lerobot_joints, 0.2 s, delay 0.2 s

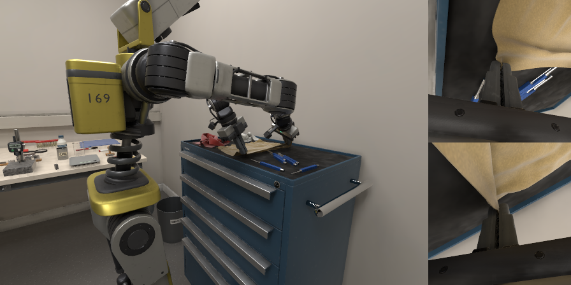R joints 81 11 -95 50 -113 37 -124, 708 -35 424, 66 27 -70, -5 95 32, 2. L joints 105 7 -116 111 -115 60 31, 408 -54 427, 44 -17 -88, 90 15 41, 2. Torso joints 484. Base. Camera -117 -626 614, 55 81 -20, 83 -56 0
{"right_j1.pos": 81.4, "right_j2.pos": 10.8, "right_j3.pos": -95.3, "right_j4.pos": 50.2, "right_j5.pos": -113.0, "right_j6.pos": 37.3, "right_j7.pos": -123.9, "right_grip.pos": 2, "left_j1.pos": 105.1, "left_j2.pos": 6.8, "left_j3.pos": -115.7, "left_j4.pos": 111.1, "left_j5.pos": -115.4, "left_j6.pos": 60.3, "left_j7.pos": 31.3, "left_grip.pos": 2, "t1.pos": 484.2, "forward.pos": 0.0, "left.pos": 0.0, "turn_left.pos": 0.0}

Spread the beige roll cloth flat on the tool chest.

{"right_j1.pos": 80.5, "right_j2.pos": 11.3, "right_j3.pos": -95.6, "right_j4.pos": 50.1, "right_j5.pos": -113.4, "right_j6.pos": 36.3, "right_j7.pos": -124.3, "right_grip.pos": 0, "left_j1.pos": 104.0, "left_j2.pos": 4.6, "left_j3.pos": -116.1, "left_j4.pos": 109.1, "left_j5.pos": -115.4, "left_j6.pos": 60.7, "left_j7.pos": 31.0, "left_grip.pos": 0, "t1.pos": 484.2, "forward.pos": 0.0, "left.pos": 0.1, "turn_left.pos": 0.0}
